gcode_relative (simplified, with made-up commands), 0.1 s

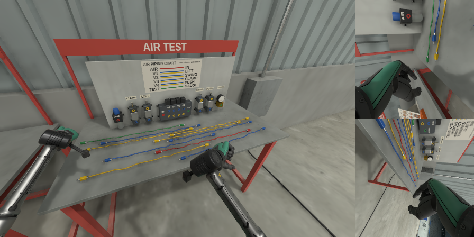R 419 -212 987, 0 -77 -64, 100 -1 0, 12, tips 15 27 124, 15 66 125, 6 43 74, -10 40 66, -21 39 59. L 515 545 983, 1 76 -65, -100 1 0, 13, tips 15 -27 124, 15 -66 125, 6 -44 74, -10 -40 66, -21 -39 59. Base. Head 0 30. Camera 112 3 1395, 84 0 -54, 0 -100 0

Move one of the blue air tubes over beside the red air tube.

T2 G91 G1 X0.0 Y0.0 Z0.0 A0.0 B0.0 C0.0 S13.1
M100 (base) 12.0 -10.8 1.0
